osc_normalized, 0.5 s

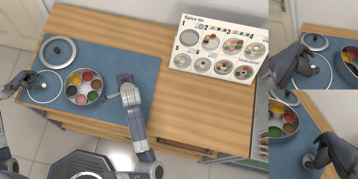R 523 -189 113, 0 1 -100, 90 44 1, 44, tips 15 6 125, 15 87 125, 6 43 74, -10 40 65, -22 40 59. L 474 206 83, 23 -65 -72, -94 -34 0, 22, tips 15 -21 125, 15 -73 126, 6 -43 75, -9 -40 66, -22 -39 60. Base. Camera 164 -326 1212, 31 7 -95, 23 -97 0

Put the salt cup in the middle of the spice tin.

[-0.017, -0.184, -0.021, 0.001, -0.009, -0.030, 0.08, 0.000, 0.000, 0.000, 0.000, 0.000, 0.000, 0.000, 0.000, 0.000, 0.000, 0.000, 0.000, 0.003, -0.006, 0.004, 0.000, -0.003, 0.001, 0.000, 0.000, 0.000, 0.56, 0.000, 0.000, 0.000, 0.000, 0.000, 0.000, 0.000, 0.000, 0.000, 0.000, 0.000, 0.000, 0.000, 0.000, 0.000, 0.000, 0.000, 0.000]
